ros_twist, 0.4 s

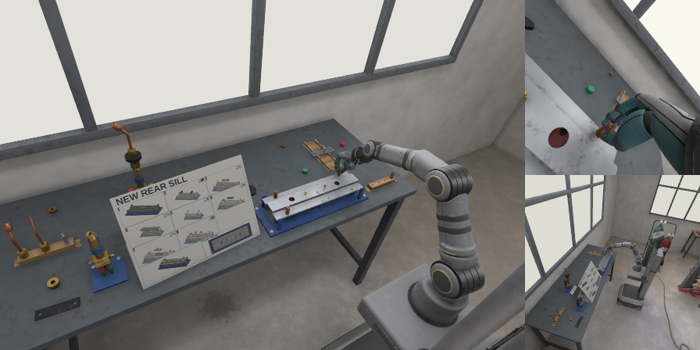R 618 -59 91, 6 0 -100, 100 0 6, 5, tips 13 30 103, 21 46 105, 6 48 105. Base. Camera -88 748 960, 63 -39 -67, -48 -88 7

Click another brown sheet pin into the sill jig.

twist: {linear: {x: -0.001, y: -0.001, z: 0.038}, angular: {x: -0.02, y: -0.01, z: -0.01}}
gripper: {position: 0.000}
thumb: {thumb_x: -0.003, thumb_y: -0.038, thumb_z: 0.015}
index: {index_x: 0.007, index_y: 0.024, index_z: 0.011}
middle: {middle_x: 0.002, middle_y: 0.022, middle_z: 0.011}
cmd_vel: {linear: {x: 0.000, y: 0.000}, angular: {z: 0.000}}
